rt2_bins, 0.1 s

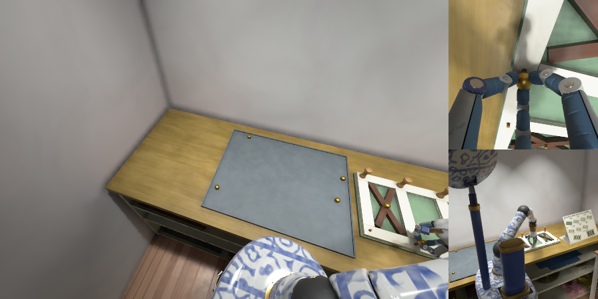R 393 -427 66, -1 0 -100, 97 -26 -1, 16, tips 0 -15 146, 14 8 146, -14 8 146. Base. Camera 12 176 775, 60 21 -78, 33 -94 0

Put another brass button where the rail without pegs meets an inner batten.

0 129 128 127 129 126 128 254 128 128 128 128 128 128 128 128 128 128 128 128
